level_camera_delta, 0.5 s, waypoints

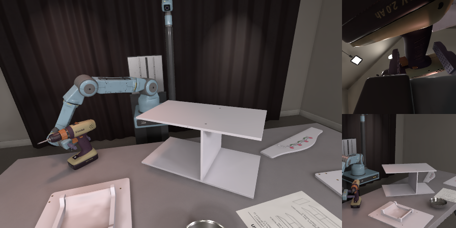R -489 430 776, 81 1 -59, 58 -19 79, 66. Base. Camera 519, -2 34 94, 100 5 0

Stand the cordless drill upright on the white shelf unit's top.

R529497492500500500489 B500500500
